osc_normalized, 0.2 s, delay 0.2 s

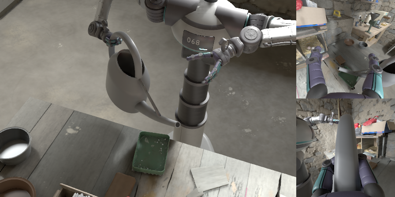R 152 -288 1058, 56 79 24, 81 -58 0, 0, tips 0 3 90, 8 -12 67, -8 -15 65. L 347 53 1208, 69 -66 -29, -69 -73 2, 83, tips 0 50 96, 8 -49 97, -8 -49 97. Camera 1105 168 1889, -64 -22 -73, -35 94 2

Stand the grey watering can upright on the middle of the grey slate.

[0.133, 0.263, -0.050, 0.094, -0.065, -0.001, 1.00, 0.000, 0.000, 0.000, 0.000, 0.000, 0.000, 0.000, 0.000, 0.000, 0.000, 0.000, 0.000, 0.000, 0.000, 0.000, -1.00, 0.000, 0.000, 0.000, 0.000, 0.000, 0.000, 0.000, 0.000, 0.000]
